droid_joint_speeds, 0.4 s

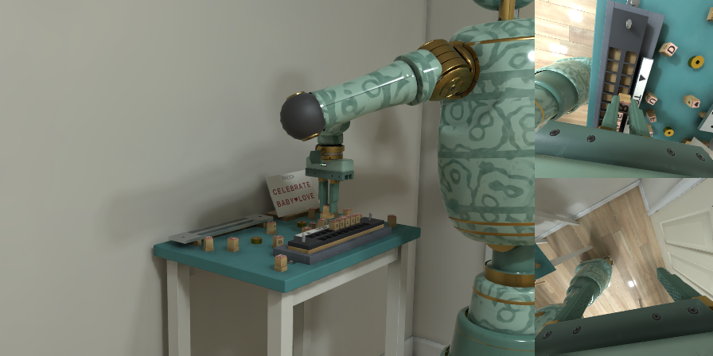R joints 41 88 -10 115 161 -150 89, 339 -457 342, 0 0 -100, 0 -100 0, 110. L joints 48 70 -64 133 98 -104 13, 324 293 97, 0 0 -100, 98 18 0, 17. Torso joints 348. Base. Camera -804 1380 438, 77 -61 -17, -62 -78 1

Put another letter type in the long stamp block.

[-0.02, 0.01, 0.01, 0.00, -0.01, 0.02, -0.02, 0.00, -0.12, -0.04, -0.04, -0.07, -0.20, 0.14, -0.05, 1.00, 0.000, 0.000, 0.000, 0.000]
